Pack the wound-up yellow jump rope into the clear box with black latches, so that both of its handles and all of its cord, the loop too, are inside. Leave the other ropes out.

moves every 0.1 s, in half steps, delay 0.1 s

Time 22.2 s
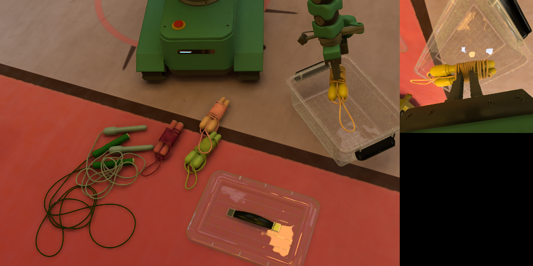C553 R583794509523594477519519596014e561672533

R498594501503500503504
R498580501503500501500
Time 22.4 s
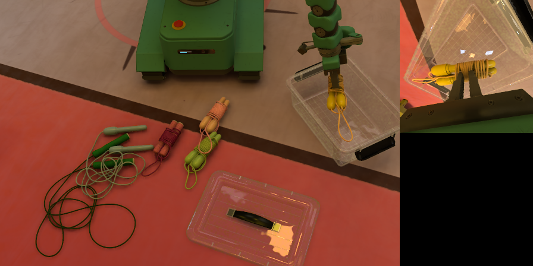C553 R583805510522595478518518597012e561683534

R496564502503500501500
R498546501502500499504
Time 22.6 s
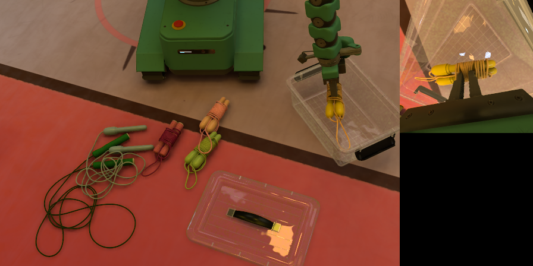C553 R583814510521596479518517597012e561693534

R497536499
R498526501500500500504
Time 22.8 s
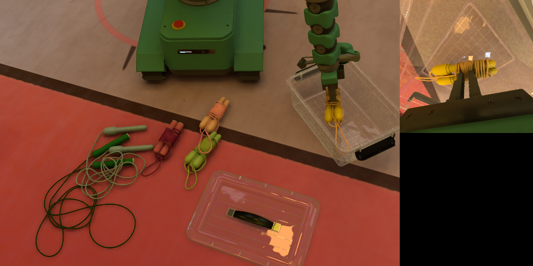C553 R583820510520596480518516597011e559699534

R497522499
R498512501
